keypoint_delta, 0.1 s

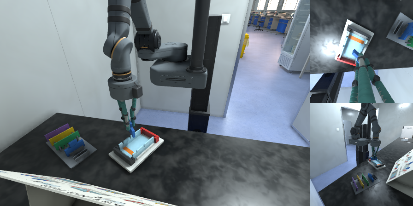R -119 391 499, -1 100 -1, -89 -1 -46, 18. Base. Camera 505, -2 51 86, 100 4 0

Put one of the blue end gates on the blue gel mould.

R546506513484500498522500505
